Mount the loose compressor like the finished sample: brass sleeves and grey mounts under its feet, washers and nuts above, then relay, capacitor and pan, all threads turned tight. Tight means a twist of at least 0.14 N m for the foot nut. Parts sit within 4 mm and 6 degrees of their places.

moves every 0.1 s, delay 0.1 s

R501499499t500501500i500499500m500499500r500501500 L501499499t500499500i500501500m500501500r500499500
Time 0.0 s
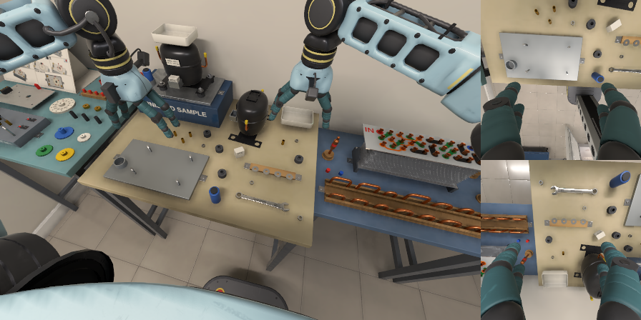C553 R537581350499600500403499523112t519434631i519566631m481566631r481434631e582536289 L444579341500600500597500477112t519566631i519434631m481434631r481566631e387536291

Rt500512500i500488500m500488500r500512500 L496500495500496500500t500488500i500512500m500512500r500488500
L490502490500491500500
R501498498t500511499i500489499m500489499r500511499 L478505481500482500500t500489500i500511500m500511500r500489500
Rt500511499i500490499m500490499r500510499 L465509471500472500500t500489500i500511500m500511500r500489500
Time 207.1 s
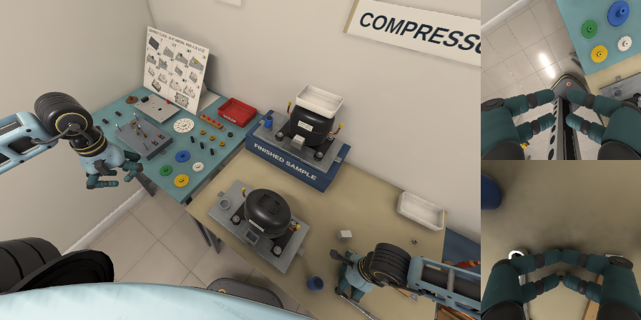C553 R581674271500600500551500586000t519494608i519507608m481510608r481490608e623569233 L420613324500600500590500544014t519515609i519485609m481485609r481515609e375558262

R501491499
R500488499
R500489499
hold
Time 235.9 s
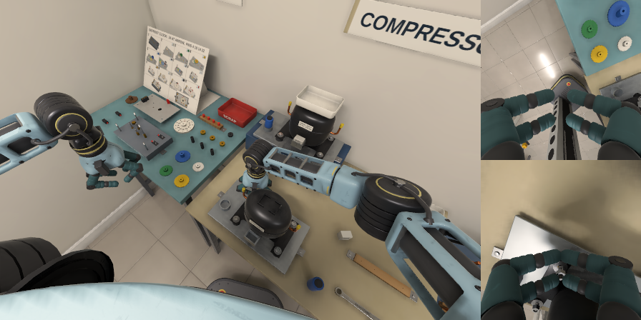C553 R512662338500600500599500484000t519494609i519507608m481510608r481490608e565581288 L420614323500600500590500544014t519515609i519485609m481485609r481515609e375558261

R500505498
hold
R501501499
hold
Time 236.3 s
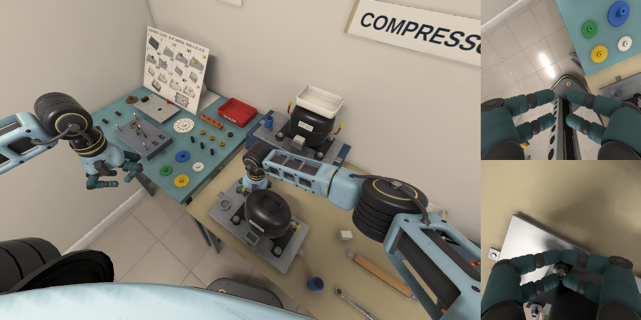C553 R512664337500600500599500484000t519494609i519507608m481510608r481490608e564582288 L420614323500600500590500544014t519515609i519485609m481485609r481515609e375558261

hold
hold
Rt500500499m500499499r500501499 L510504503500501500500
R501499499t500496500i500503500m500502500r500499500 L521509507499503500500
Rt500493501i500507501m500504501r500496501 L536517514499505499500
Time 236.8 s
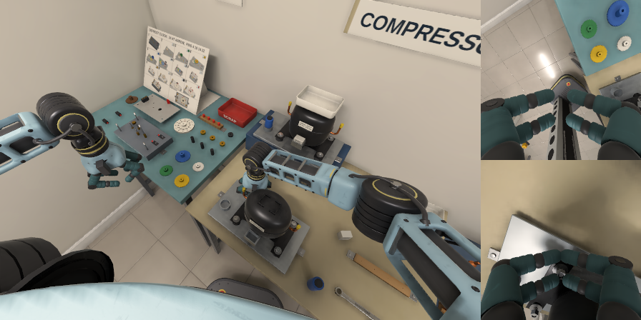C553 R512664338500600500599500484000t519494609i519507608m481510608r481490608e564582288 L421614324500600500590500544014t519515609i519485609m481485609r481515609e375558262

Rt500492501i500508501m500505501r500495501 L548523519498507499500
R502491499 L557527522498508499500
R506483499500502500500i500503500 L562529524498509498500
R522479500499511501500 L565531523498509498500
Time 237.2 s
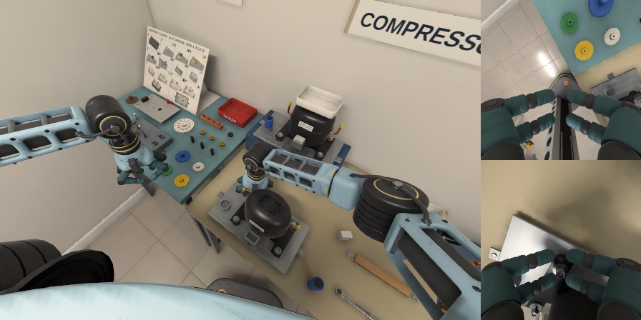C553 R512663337500600500599500484013t519485609i519515609m481514609r481486609e565582288 L436622330500600497593501537014t519515609i519485609m481485609r481515609e379551279

R539481500497522501500m500501500 L567531521498510498500
R555487500496531502500 L569531517498510498500
R563493498495537502500 L570531515498510498500
R564497487495541503500 L570532510497509498500
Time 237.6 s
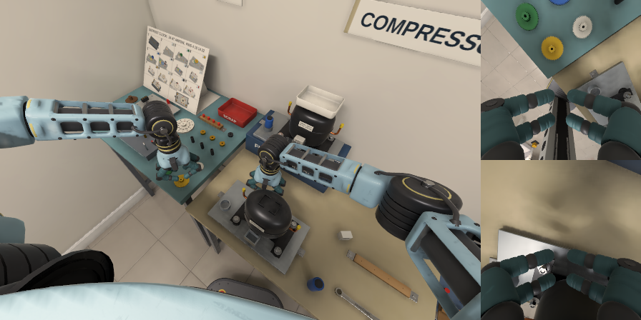C553 R524657338498600498592501462015t519485609i519515609m481515609r481485609e574580287 L456632337500600493596502526014t519515609i519485609m481485609r481515609e393547302

R560499475495544503500 L570532507498509498500
R549500458495545504500 L570531503498509498500
R536500446496544504500 L570531499498510498500
R525500437496541505500 L570531496498510498500
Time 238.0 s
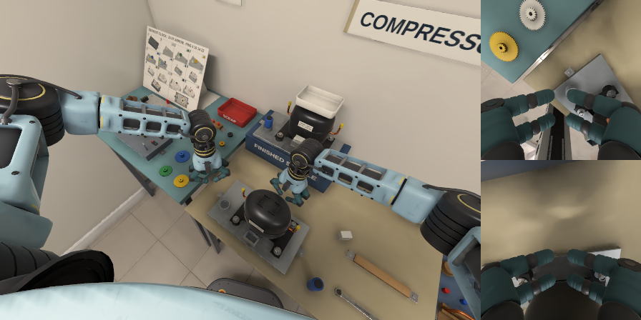C553 R542657329493600495564501423015t519485609i519515609m481515609r481485609e592580278 L478642339500599490599501517014t519515609i519485609m481485609r481515609e412551316

R517501437497537505500 L570531494498509498500
R511507449497528504500 L570531494498509499500
R506513465498518502500 L567530494498509499500
R502513481498509501500 L553530495498507499500
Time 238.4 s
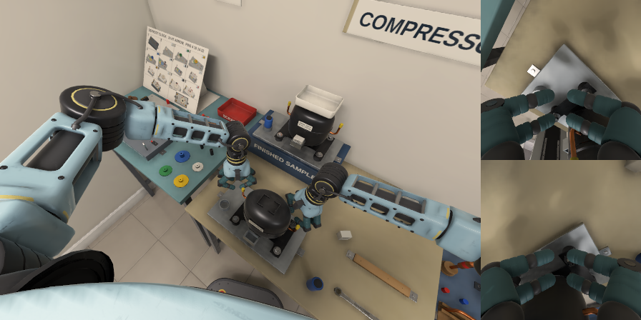C553 R547658312486599497531501405015t519485609i519515609m481515609r481485609e606581264 L499652338499599486600501506014t519515609i519485609m481485609r481515609e433560322

L535528496
L518520497
hold
hold
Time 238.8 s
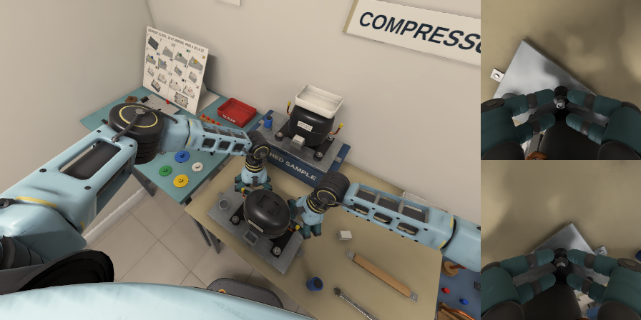C553 R547661309485599496526500403015t519485609i519515609m481515609r481485609e607582261 L510660337499599484600501501014t519515609i519485609m481485609r481515609e448568320

hold
hold
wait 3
R498499500
hold
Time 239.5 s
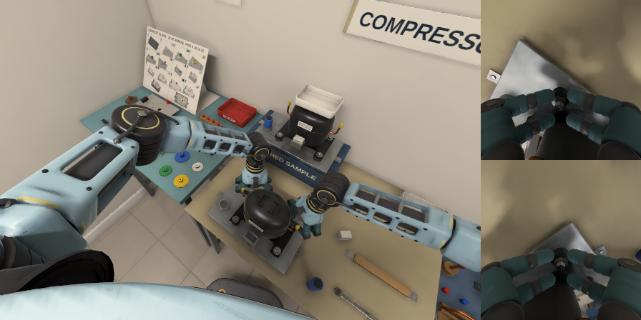C553 R547661309485599496526500403015t519485609i519515609m481515609r481485609e608582261 L511661337500599485600501501014t519515609i519485609m481485609r481515609e449568320

hold
hold
hold
R505505500 L498505505
R509511501 L497510509
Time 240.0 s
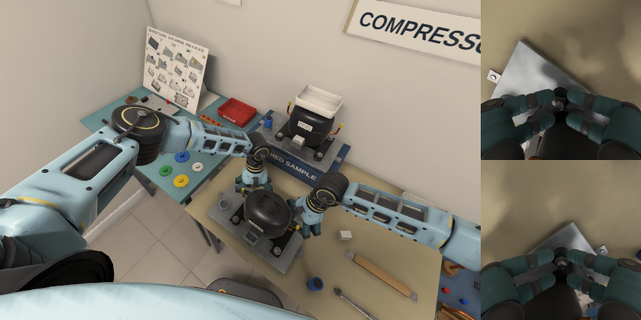C553 R547661309485599496526500403015t519485609i519515609m481515609r481485609e607582261 L511661337500599485600501501014t519515609i519485609m481485609r481515609e449568320

R509513501 L497512509
R505511501 L496511505
R501507506 L492507502
R497503510 L488503499
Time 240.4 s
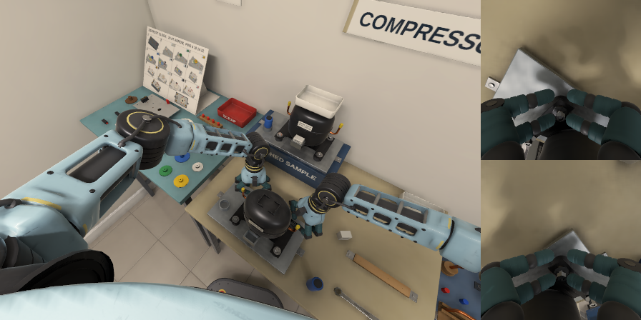C553 R549664310485599496526500403015t519485609i519515609m481515609r481485609e607583261 L510664339500599485600501501014t519515609i519485609m481485609r481515609e450571319

R487501507 L488501489
R479500499 L494500479
R481500485 L508500478
R488500475m500496499 L517500486500501500500r500497499
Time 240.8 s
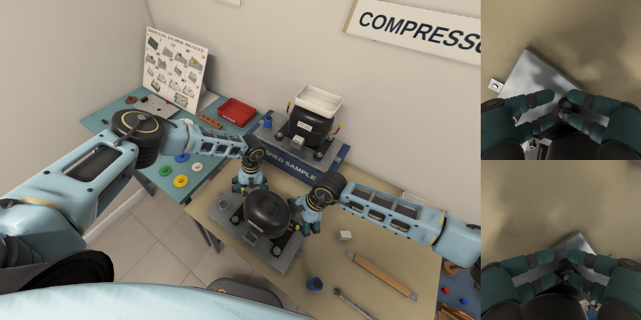C553 R548665312485599496526500403015t519485609i519515609m481519610r481485609e605584262 L507665338500599485600500502014t519515609i519485609m481485609r481518610e447570319

R505500481m500494499 L516500504
R520500494500501500500m500497499 L510500518
R518500511m500499500 L495500519
R509501521r500502499 L482501511e487496502
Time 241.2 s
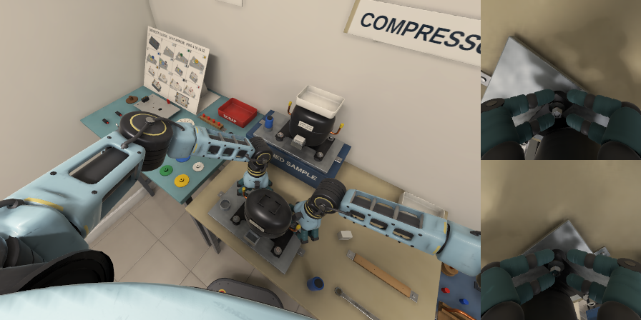C553 R548665307485599497526501403015t519485609i519515609m481515609r481483610e608584260 L513665337500599485600501501014t519515609i519485609m481484609r481515609e453572319

R491502517m500501500 L481501493e480492504
R478499505 L488499480
R480498487 L504498479
R489498476m500497499 L516499485
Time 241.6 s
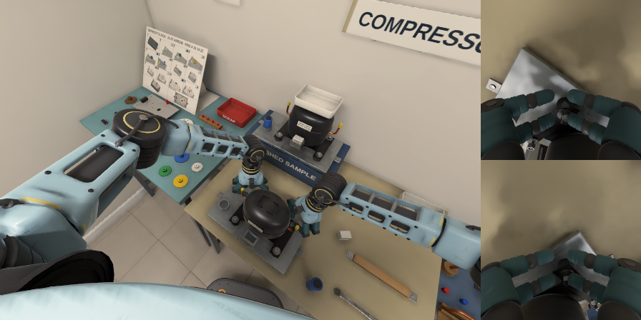C553 R548666311485599496525500403015t519485609i519515609m481517610r481485609e605584262 L508665339500599485600500501014t519515609i519485609m481485609r481516610e447570319

R506500481m500495499 L516500504
R520500494 L510500518
R518501511m500499500 L495500519
R509502521 L482501512
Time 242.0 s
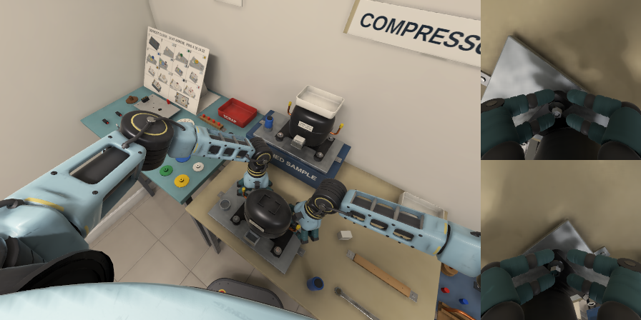C553 R547665307485599497525501403015t519485609i519515609m481515609r481483610e608584260 L513665337499599485600501501014t519515609i519485609m481484609r481515609e453571319

R492502517 L482501494
R478499505 L488499480
R480498488 L504498479
R488498477 L516500485r500498499
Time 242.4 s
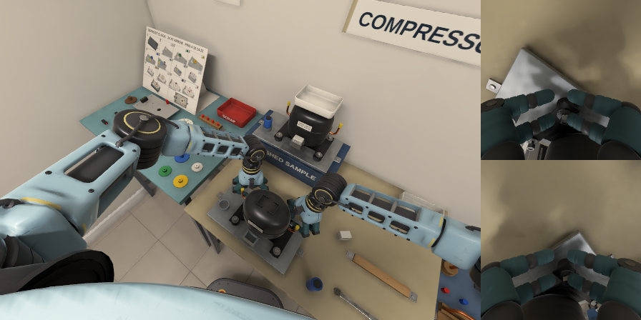C553 R548666311485599496525500403015t519485609i519515609m481518610r481485609e605584262 L508665338500599485600500501014t519515609i519485609m481485609r481517610e447570319

R506499482m500495498 L516500504
R520500494m500498499 L510500518
R518500511 L495500519
R509502521 L482501511
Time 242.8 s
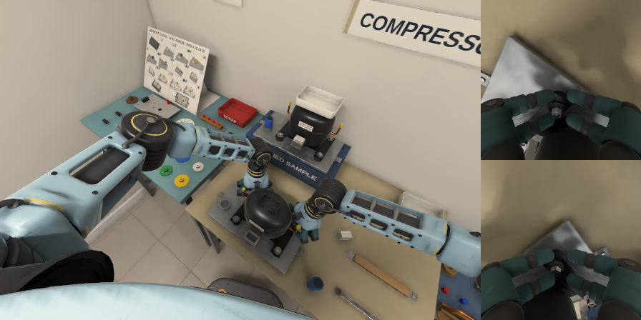C553 R547665307485599497525501403015t519485609i519515609m481515609r481483609e608584260 L513665337499599485600501501014t519515609i519485609m481483609r481515609e453572319

R491502517 L481501494
R478499505 L488499480
R481498487 L504498479
R489499477 L516499486
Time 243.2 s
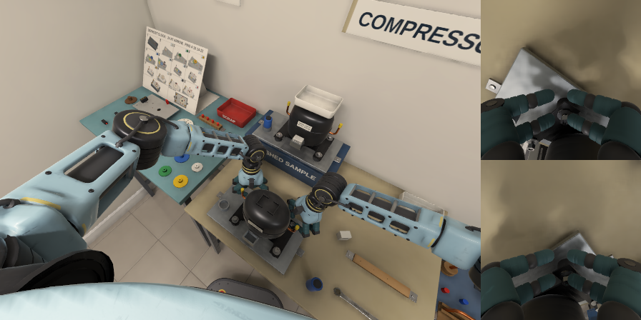C553 R547666311485599496526500403015t519485609i519515609m481518610r481485609e604584262 L508665338500599485600500501014t519515609i519485609m481485609r481517610e447571319

R506500481m500495499e511495490 L516500505
R520500494 L511500518
R518500511m500499500 L495500519
R509502521 L482500511
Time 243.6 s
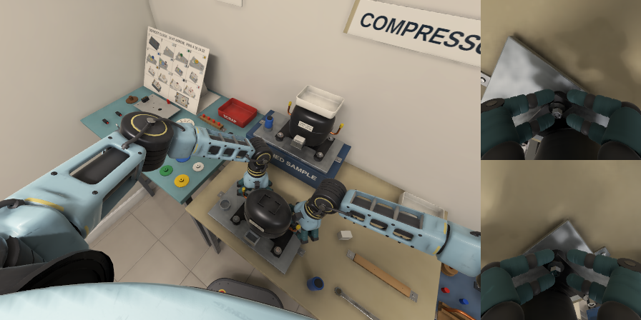C553 R548665307485599497525501403015t519485609i519515609m481515609r481483610e608584260 L513665337499599485600501501014t519515609i519485609m481483609r481515609e453572319

R492502517m500501500 L481501493
R478499505 L488499480
R480498487 L504499479
R488498477 L516500486
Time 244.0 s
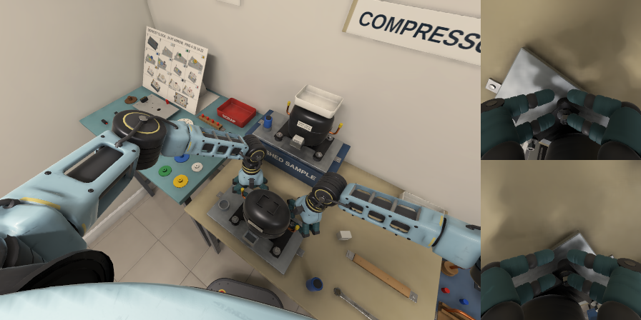C553 R548666311485599496526500403015t519485609i519515609m481518610r481485609e605584262 L508665338500599485600500501014t519515609i519485609m481485609r481517610e447571319

R506500482m500495499 L517500504
R520500494 L511500519
R518501511m500499500 L495500519
R509502521 L482501512e487496502
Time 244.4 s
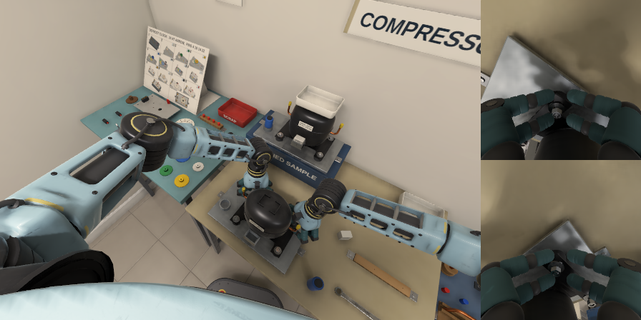C553 R547665307485599497525501403015t519485609i519515609m481515609r481485609e608584260 L513665336499599485600501501014t519515609i519485609m481484610r481515609e453572319

R492502517 L481501493e479492504
R478499505 L487499480e483492504
R480498487 L504499478e501496501
R488498477 L516500485e516503497
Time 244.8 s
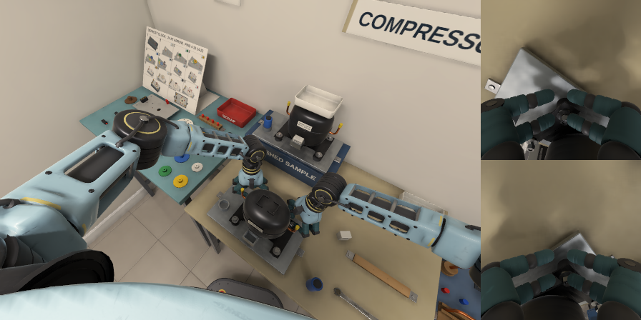C553 R548666311485599496525500403015t519485609i519515609m481518610r481485609e605584262 L508666338500599485600500501014t519515609i519485609m481485609r481517610e447570319

R506499482m500495498 L517500504
R520500494m500498499 L510499519
R518501510 L495499519
R509502521 L482500512
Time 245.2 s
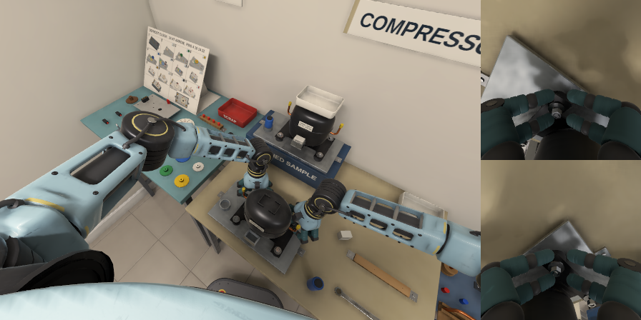C553 R547665307485599497525501403015t519485609i519515609m481515609r481483609e608584260 L513666337499599485600501501014t519515609i519485609m481482610r481515609e454572319

R492502517 L481501494
R478499505 L488500480
R481498487 L504499479
R488498477 L516500485
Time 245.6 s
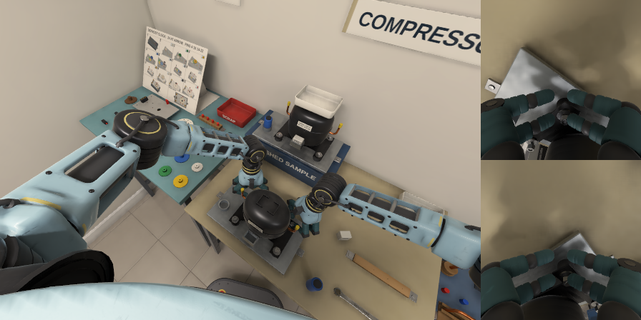C553 R548666311485599496525500403015t519485609i519515609m481518610r481485609e605584262 L508666338500599485600500501014t519515609i519485609m481485609r481517610e447570319

R506499482m500495499 L516500504
R520500494m500498499 L510500519
R518501511 L495500519
R509502521 L483500511
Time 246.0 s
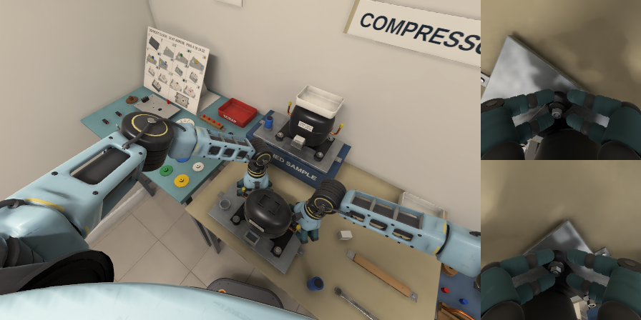C553 R547665307485599497525501403015t519485609i519515609m481515609r481483610e608584260 L513666337499599485600501501014t519515609i519485609m481482610r481515609e453572319

R492502517m500501500 L481500493
R478499505 L488499480
R480498487e496501504 L504499479
R489498477m500497500 L516500486
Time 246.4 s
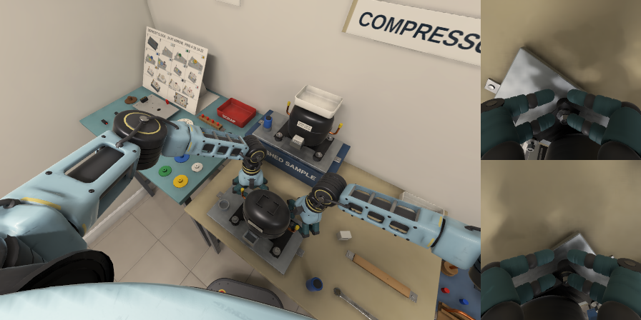C553 R548666311485599496525500403015t519485609i519515609m481516609r481485609e605584262 L508666338500599485600500501014t519515609i519485609m481485609r481516609e447571319

R506499482m500495499 L516501504
R520500493m500498500 L511500518
R516501504 L501500516
R508502510 L494500508
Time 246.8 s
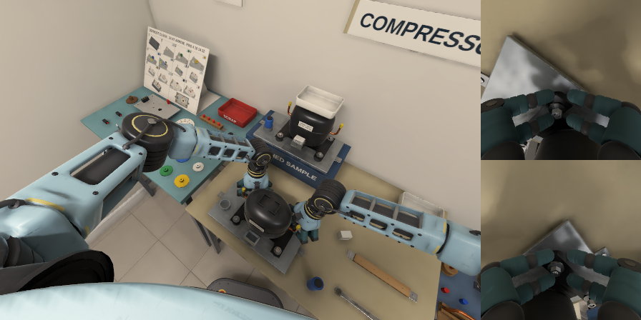C553 R547666307485599497525501403015t519485609i519515609m481515609r481484609e608583260 L513666336499599485600501501014t519515609i519485609m481484610r481515609e453572319

R501502508 L493500500m500503499
L494499497m500503499
R497499501
Lm500501500
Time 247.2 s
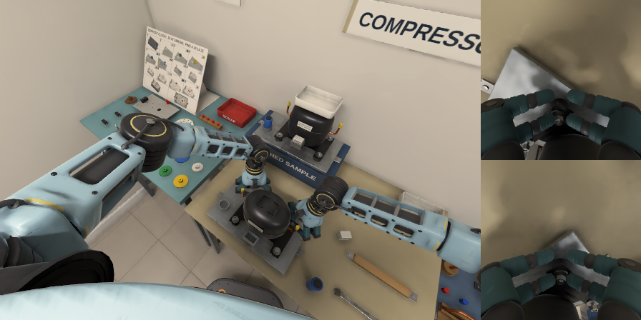C553 R549666309485599496525500403015t519485609i519515609m481515609r481485609e606583260 L510666338499599485600501501014t519515609i519485609m481485609r481515609e451572318

Lm500499500
hold
hold
R502499500 L499499501
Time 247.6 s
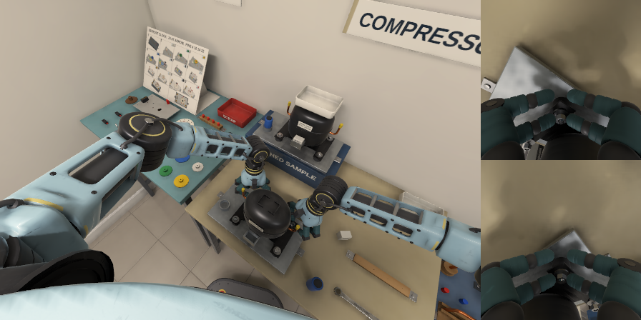C553 R549666309485599496525500403015t519485609i519515609m481515609r481485609e607583261 L510666339500599485600501501014t519515609i519485609m481485609r481515609e451572319

R504499501 L498499503
R503499506 L493499504
R499499510 L488499501
R488499507 L489499490
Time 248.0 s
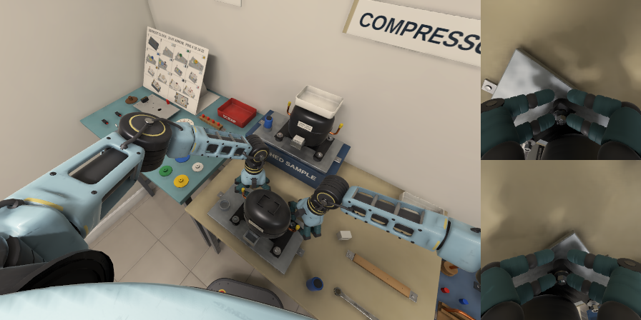C553 R549666310485599496525500403015t519485609i519515609m481515609r481485609e607583261 L510666339500599485600501501014t519515609i519485609m481485609r481515609e451572319

R479499499 L494499480
R481499485 L508500478
R488500476 L517500486
R505500481m500495498 L516500505r500497500
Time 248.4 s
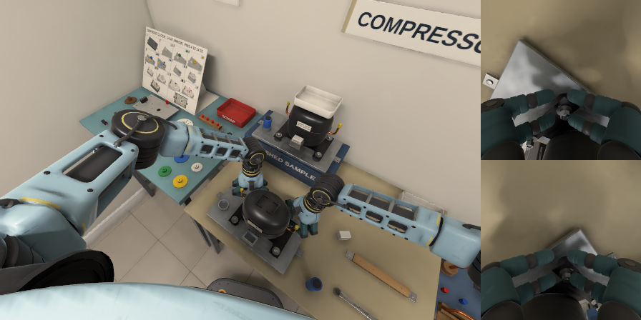C553 R545666310485599496526500403015t519485609i519515609m481519610r481485609e604584263 L508666336499599485600501501014t519515609i519485609m481485609r481517609e447571319

R520500494m500498499 L510500519r500499500
R518500511 L495500519
R509502521 L482501511m500502500
R491502517 L481500493
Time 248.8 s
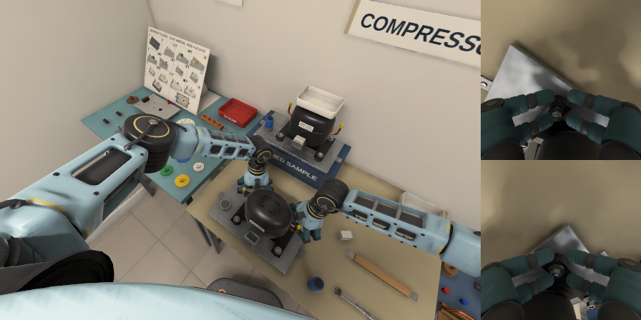C553 R550666308485599497525501403015t519485609i519515609m481515609r481484609e609583260 L513666339500599485600500501014t519515609i519485609m481484609r481515609e454573319

R478499505 L488499480
R480498487 L504499479
R488499477 L517500485
R506500482m500495499 L517500504
